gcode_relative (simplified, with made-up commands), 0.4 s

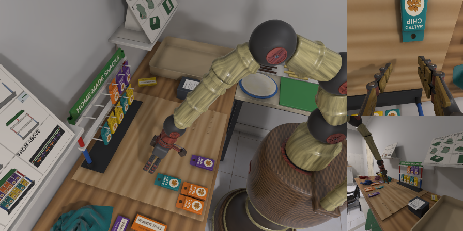R 622 142 876, 32 7 -94, 2 100 8, 59. Base. Camera 401 652 1832, 16 -63 -76, -96 -28 2

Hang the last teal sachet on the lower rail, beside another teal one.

G91 G1 X-64.9 Y22.2 Z-6.7 A-3.5 B16.0 C0.1 S58.7
